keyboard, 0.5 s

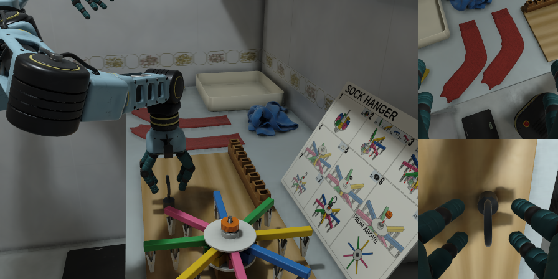R -93 456 785, 0 100 0, -98 0 -18, 42, tips 19 -29 131, 19 29 131, -19 29 131, -19 -29 131. L -329 135 1270, 68 73 -3, -14 9 -99, 112, tips 19 66 131, 19 -66 131, -19 -66 131, -19 66 131. Base. Camera 1339, 0 41 91, 100 0 0

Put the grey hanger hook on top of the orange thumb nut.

R> x19 thumb 0 4 0 index 0 -6 0 middle 0 -5 0 ring 0 5 0
